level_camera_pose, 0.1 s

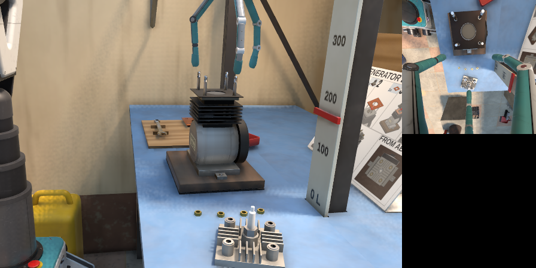R 60 77 769, 1 100 -1, 94 -1 -35, 129, tips 0 -71 200, 62 36 200, -61 36 200. Camera 1121, 1 29 96, 100 -5 0
R515519442501600499594499465129t500500500i500500500m500500500

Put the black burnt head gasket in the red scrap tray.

R513520456500600500595500469130
